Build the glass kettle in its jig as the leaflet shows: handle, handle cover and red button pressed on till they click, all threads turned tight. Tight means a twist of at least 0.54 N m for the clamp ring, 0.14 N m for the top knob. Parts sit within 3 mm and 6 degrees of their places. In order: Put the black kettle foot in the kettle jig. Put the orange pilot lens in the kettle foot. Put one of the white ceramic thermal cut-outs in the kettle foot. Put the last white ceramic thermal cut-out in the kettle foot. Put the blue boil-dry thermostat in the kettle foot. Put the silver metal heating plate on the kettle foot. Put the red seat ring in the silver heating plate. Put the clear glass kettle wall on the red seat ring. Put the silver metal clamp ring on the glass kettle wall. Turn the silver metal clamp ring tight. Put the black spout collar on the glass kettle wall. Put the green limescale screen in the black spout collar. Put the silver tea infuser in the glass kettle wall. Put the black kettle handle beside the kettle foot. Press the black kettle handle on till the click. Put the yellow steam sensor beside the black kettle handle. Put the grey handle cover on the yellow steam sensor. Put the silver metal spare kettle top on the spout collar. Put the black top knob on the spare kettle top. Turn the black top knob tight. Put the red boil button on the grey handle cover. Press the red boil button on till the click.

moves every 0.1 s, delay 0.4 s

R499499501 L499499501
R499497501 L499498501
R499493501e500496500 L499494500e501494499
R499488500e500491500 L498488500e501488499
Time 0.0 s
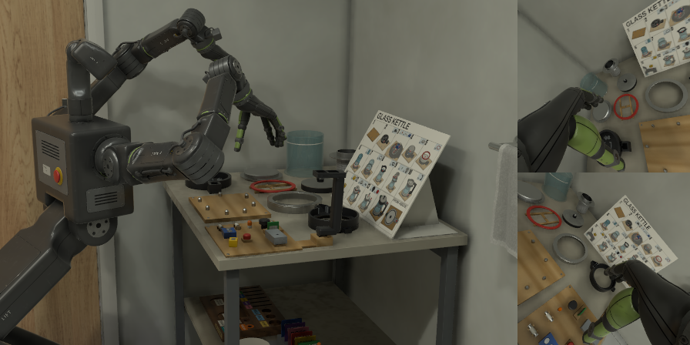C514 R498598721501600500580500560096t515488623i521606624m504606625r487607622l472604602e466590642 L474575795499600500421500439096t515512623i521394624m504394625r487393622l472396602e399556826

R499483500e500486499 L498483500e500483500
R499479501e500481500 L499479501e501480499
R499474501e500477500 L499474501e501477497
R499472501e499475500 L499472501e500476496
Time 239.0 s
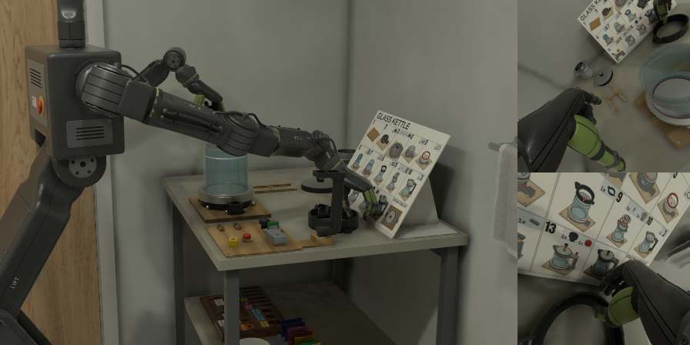C514 R567649731508600499599492485024t515527624i521566625m504566625r487567622l472569609e485584682 L461602814500600500401500486072t516512623i515395624m506456574r490460566l479461559e376597815

Rt500505500i500496500m500495500r500494500l500495500
Rt500505500i500496500m500495500r500494500l500495500
Rt500504500i500496500m500495500r500494500l500495500
Rt500504500i500496500m500495500r500494500l500494500
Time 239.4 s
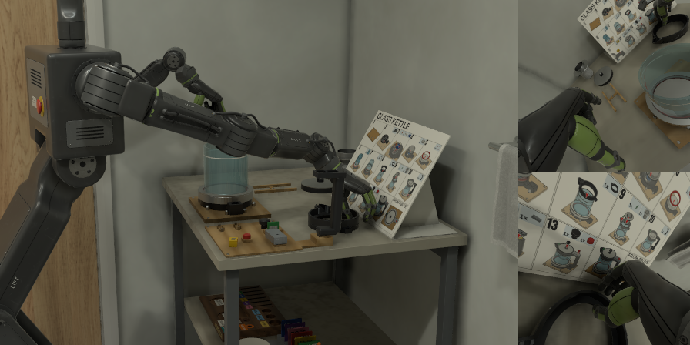C514 R567650731509600499598491485023t515528624i521566625m504566625r487566622l472568609e484585682 L461602814500600500401500486072t516512623i515395624m506456574r490460566l479461559e376597815

Rt500505500i500495500m500495500r500494500l500494500
Rt500505500i500496500m500495500r500494500l501494500
Rt500505500i500495500m500499500l501495500
Rt500506499i500495500m500500499
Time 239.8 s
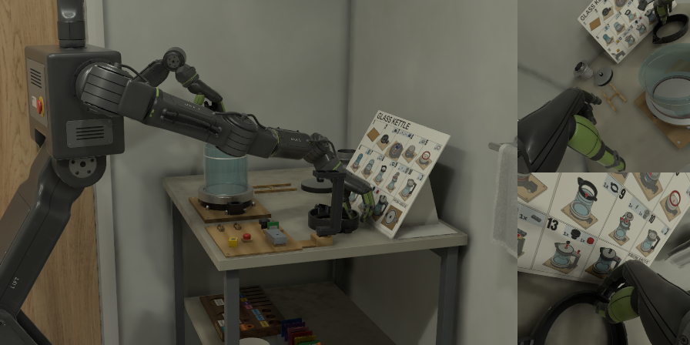C514 R567650731509600499598491485010t515534625i521560625m504559625r487558622l472561609e484585682 L461602814500600500401500486072t516512623i515395624m506456574r490460566l479461559e376597815

Rt500502499i500495500
Rt501512496i499495498m500495498r500498500l500497500
Rt502523490i499489494m500492497
R499499498t504532484i498485492m500490496
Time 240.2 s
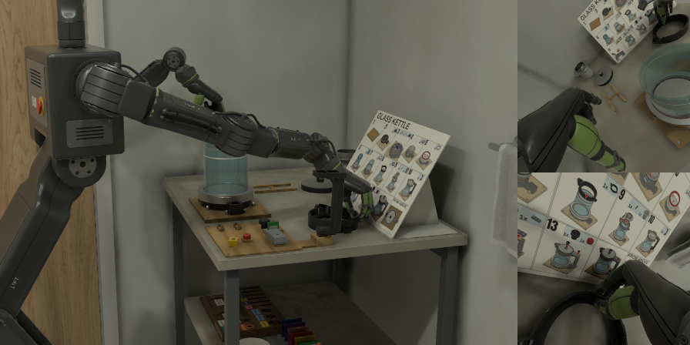C514 R567650731509600499598491485002t515538625i521555625m504555626r487552622l472554609e484585682 L461602814500600500401500486072t516512623i515395624m506456574r490460566l479461559e376597815

Rm501491496r501495497
Rt504529486
Rt504528486i501482492r501496498
Rr500500501
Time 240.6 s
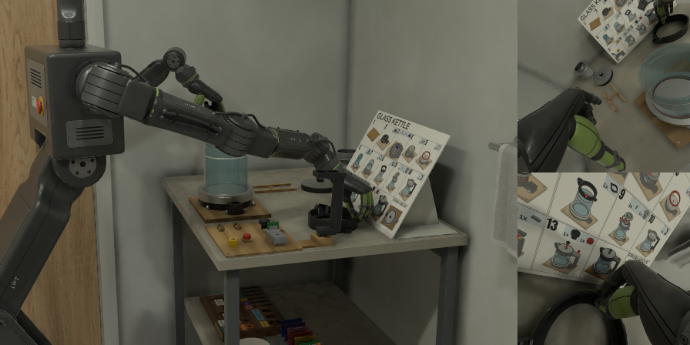C514 R567650731509600499598491485000t515540624i521554626m504554625r487550622l472551609e484585682 L461602814500600500401500486072t516512623i515395624m506456574r490460566l479461559e376597815

hold
Rr500499500
hold
R499498498500500501500t503527486r500500499
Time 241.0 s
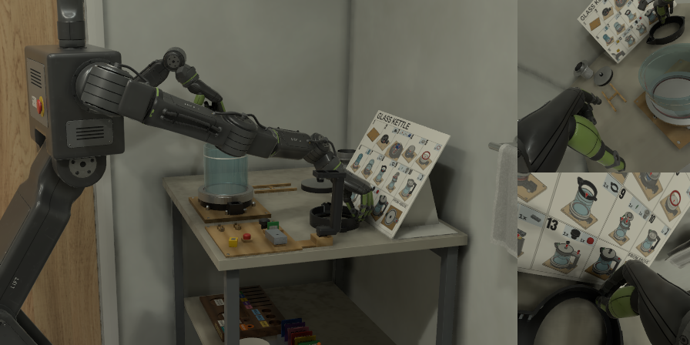C514 R567650731509600499598491485000t515542624i517555625m504553625r488546620l473550609e484585683 L461602814500600500401500486072t516512623i515395624m506456574r490460566l479461559e376597815

R499494497503497506500
R500490497505493510500
R501484497506492510500t502527486i503481491r500499500
R500481498506494509500
R496476501504496506500
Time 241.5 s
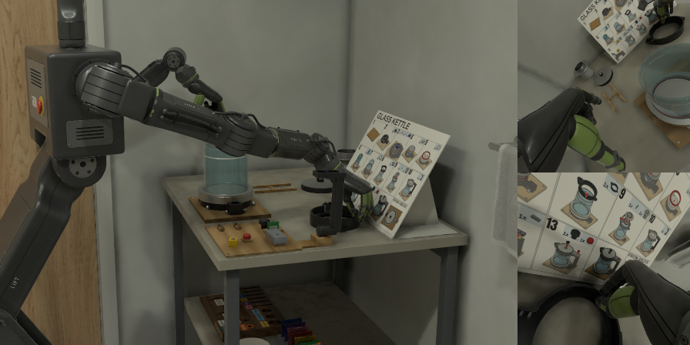C514 R567650731508600499598492485000t515542624i517555625m504553625r488546621l473550609e484584683 L461602814500600500401500486072t516512623i515395624m506456574r490460566l479461559e376597815

R490472503
R481465508500499500500r500501500e509494479
R474460511500499500500
R470456513500498500500
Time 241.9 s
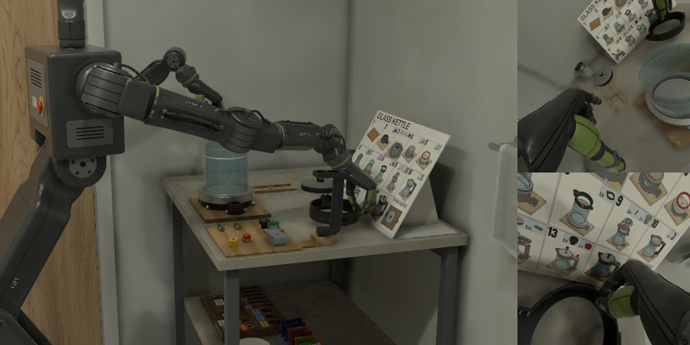C514 R567645731494600507600506494000t516542624i518555625m504553625r488546620l473550609e487581680 L461602814500600500401500486072t516512623i515395624m506456574r490460566l479461559e376597815

R469455515500498501500
R469454516500498501500t501527486r500499500
R469454516500498501500
R469455516
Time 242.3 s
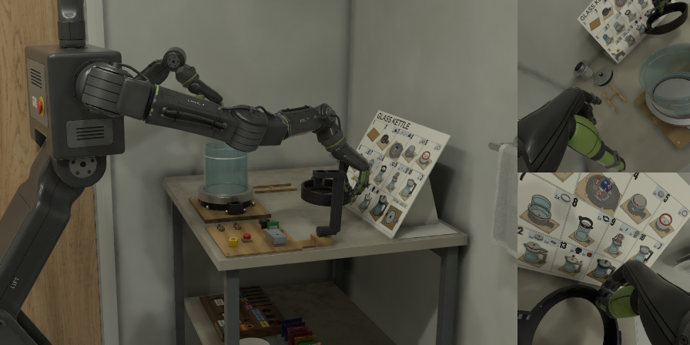C514 R561631734492599507600508497000t516542624i518555625m504553625r488546620l473550609e491579671 L461602814500600500401500486072t516512623i515395624m506456574r490460566l479461559e376597815

R468455516500498501500e502480511
R466458517e500481513
R463463519500498500500t500527487r500501500e498485517
R457475522500497500500e496491519
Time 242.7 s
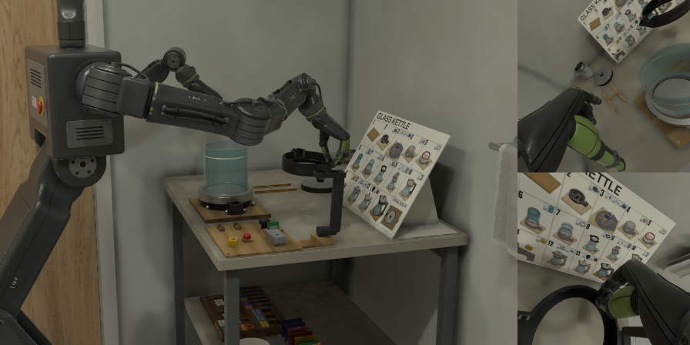C514 R548612741492599507600508500000t516542624i518555625m504553625r488546620l473550609e493574669 L461602814500600500401500486072t516512623i515395624m506456574r490460566l479461559e376597815

R453487524500497501500e494495521
R451495525500497501500e494491521
R451499525500497501500r500499500e495483519
R451502525500497500500e494480520
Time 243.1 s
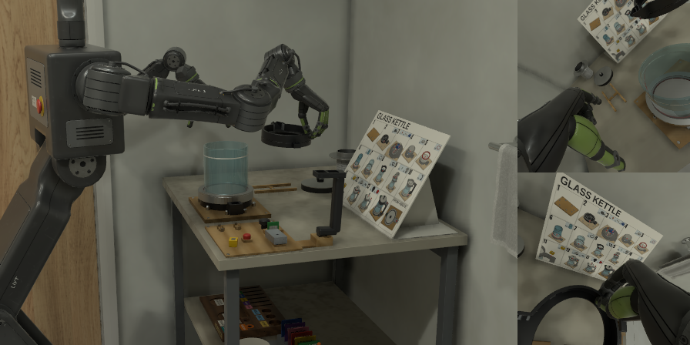C514 R533595749492599507600508502000t516542624i518555625m504553625r488546620l473550609e493567674 L461602814500600500401500486072t516512623i515395624m506456574r490460566l479461559e376597815

R452504524500497500500e491486523
R458505521500497501500e489497523
R467507517500498501500t500528487r500501500e489504520
R480510509e493505512
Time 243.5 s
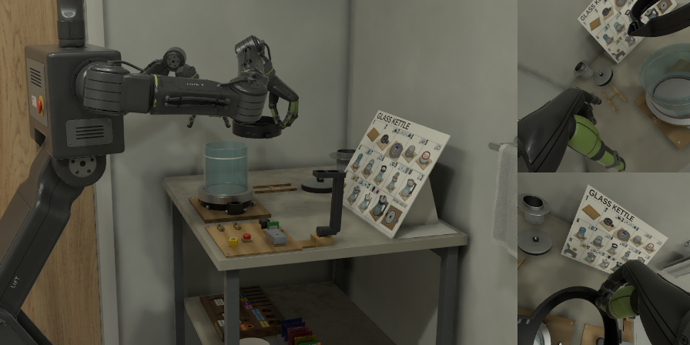C514 R513592761491599506599508506000t515541624i518554625m504553625r488546620l473550609e490563681 L461602814500600500401500486072t516512623i515395624m506456574r490460566l479461559e376597815

R491511503
R497507499t499528486r500499500
R499502498
hold
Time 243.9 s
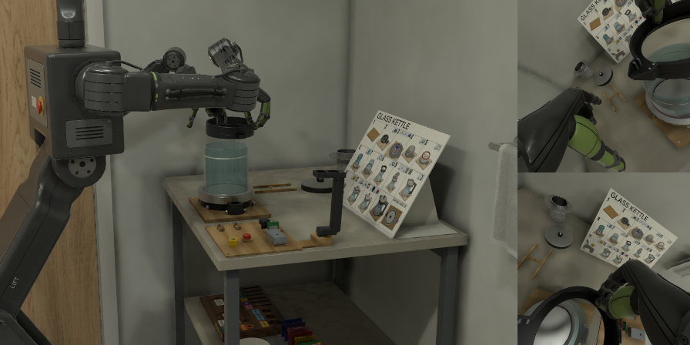C514 R495595771491599506599508510000t515541624i518554625m504553625r488546620l473550609e486560690 L461602814500600500401500486072t516512623i515395624m506456574r490460566l479461559e376597815

hold
R500503500499504501500m500492496r500501500
R500507500497509501500e493497512
R499508500497511501500e493490513
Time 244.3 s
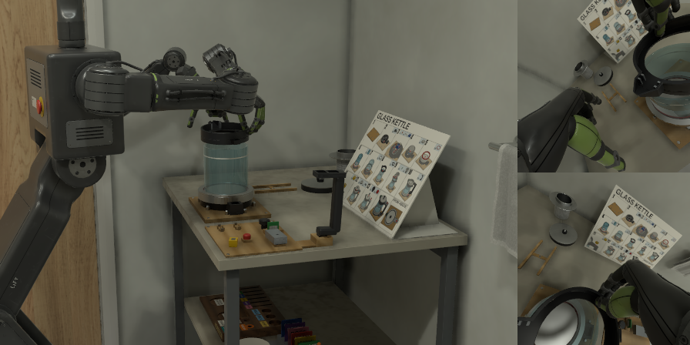C514 R493599772491599506599508510000t515541624i518554625m504553625r488546620l473550609e486562691 L461602814500600500401500486072t516512623i515395624m506456574r490460566l479461559e376597815

R499506500497510500500e493489512
R499504499r500499499e495495509
R500500499500502500500e498498503
R500499498
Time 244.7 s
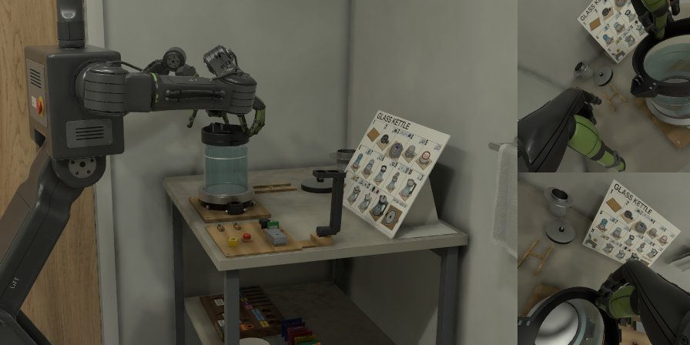C514 R493600772490599504599509504000t515541624i518554625m504553625r488546621l473550609e484562694 L461602814500600500401500486072t516512623i515395624m506456574r490460566l479461559e376597815

hold
hold
hold
R499502499
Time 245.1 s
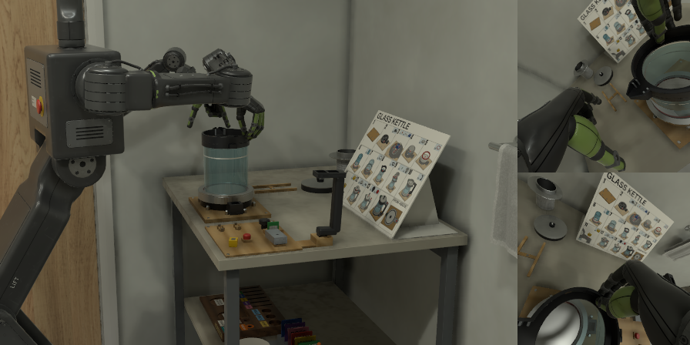C514 R493603772491600503599509494000t514541624i518554625m504553625r488546620l473550609e483559696 L461602814500600500401500486072t516512623i515395624m506456574r490460566l479461559e376597815

R499506499501500501500e500499500
R499507498e501497499
R500505498501500500500e501498498
R500503498e500499500
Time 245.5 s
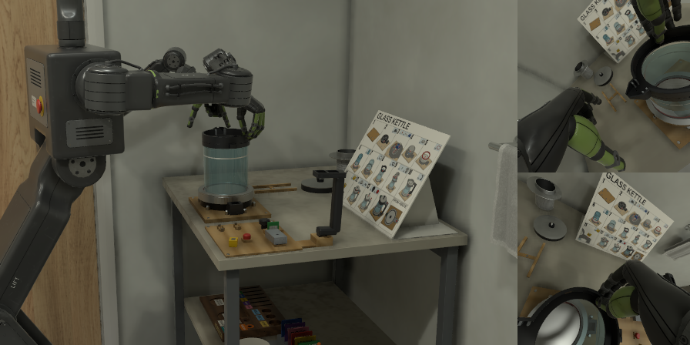C514 R493603772491600503599509494000t514541624i518554625m504553625r488546620l473550609e483559696 L461602814500600500401500486072t516512623i515395624m506456574r490460566l479461559e376597815

hold
R499499498
hold
hold
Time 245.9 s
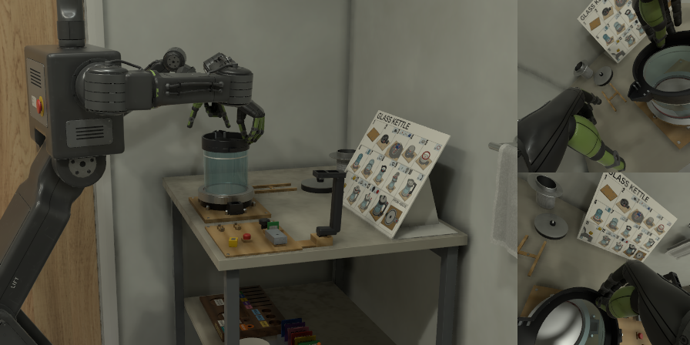C514 R493606772490599504599510494000t514541624i518554625m504553625r488546620l473550609e483558696 L461602814500600500401500486072t516512623i515395624m506456574r490460566l479461559e376597815

R500500498
R500501498500501500500t499521491i501485494m501494498
Rt499507497i501495498m500498499
Rt500499500i500501500m500501500r500501500l500501500
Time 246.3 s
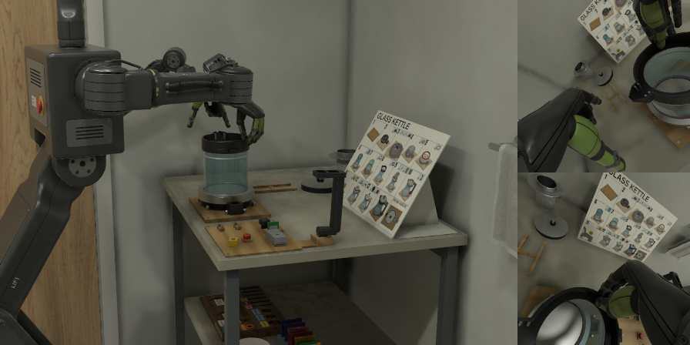C514 R493606772490599504599510494000t514541624i518554625m504553625r488546620l473550609e483558695 L461602814500600500401500486072t516512623i515395624m506456574r490460566l479461559e376597815

Rt500497500i499503500m500503500r500504500l500504500
Rt500496500i499505500m500505500r500506500l500506500
Rt500489499i500512500m500512500r500514501l500513500
R500499499i502509500m500510500r500513501l500510500
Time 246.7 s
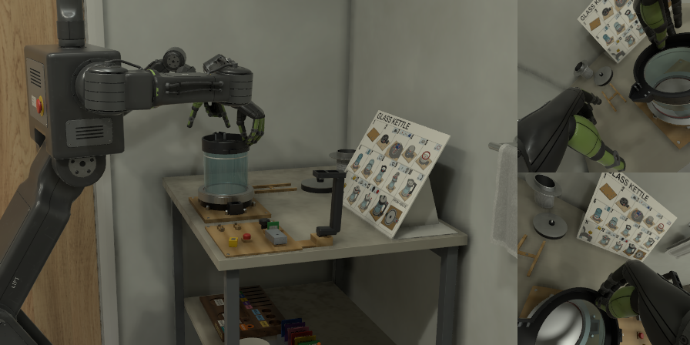C514 R493606772491599504599510493000t515540624i519555625m504553625r488546620l473550609e483558696 L461602814500600500401500486072t516512623i515395624m506456574r490460566l479461559e376597815

Rt500493500i502504500m500506500r500512502
Ri502499500l500505500
hold
R499497498t500501500
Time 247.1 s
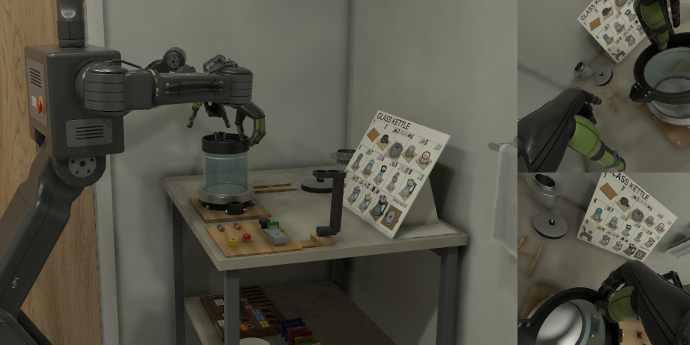C514 R493607772490599504599510493014t515533624i518563625m504561625r488556620l473559609e483558696 L461602814500600500401500486072t516512623i515395624m506456574r490460566l479461559e376597815

R499492498e500490501
R500486498e499484503
R500484498e499485502
R499485498
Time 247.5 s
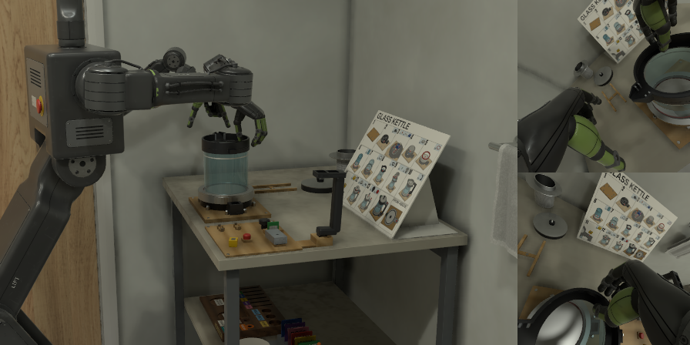C514 R493607772490599504599510493021t515529624i521564625m504565625r488564622l472566609e483558696 L461602814500600500401500486072t516512623i515395624m506456574r490460566l479461559e376597815

hold
R499496499
hold
hold
